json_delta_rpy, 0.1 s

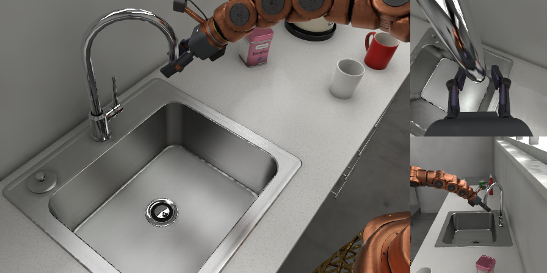R 543 -463 1125, 66 -22 -72, -32 -95 0, 54. Camera 604 276 1715, -14 -65 -75, -99 14 6

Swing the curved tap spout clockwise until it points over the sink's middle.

{"arm": {"grip": 0.20}}
